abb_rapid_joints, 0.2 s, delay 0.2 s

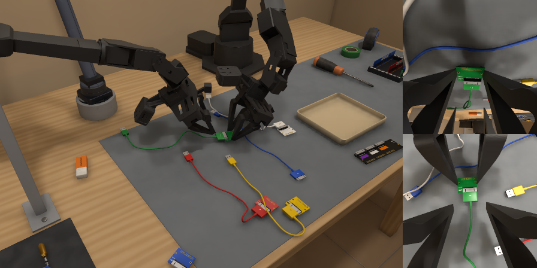R joints 70 41 67 -9 41 -161, 299 115 46, 28 44 -85, 84 -55 -1, 43. L joints 34 21 110 38 55 -113, 329 167 16, -27 -43 -86, 84 -55 1, 34. Camera 740 -326 498, -58 55 -61, 69 72 -1
T_ROB_R: MoveAbsJ [69.7,41.3,66.9,-9.3,41.2,-161.3], vmax, fine, tool0;
T_ROB_R: g_MoveTo 42.8;
T_ROB_L: MoveAbsJ [33.7,20.6,110.0,37.8,55.2,-113.2], vmax, fine, tool0;
T_ROB_L: g_MoveTo 33.8;

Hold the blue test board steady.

T_ROB_R: g_MoveTo 42.7;
T_ROB_L: MoveAbsJ [33.7,20.6,110.0,37.8,55.2,-113.1], vmax, fine, tool0;
T_ROB_L: g_MoveTo 48.8;
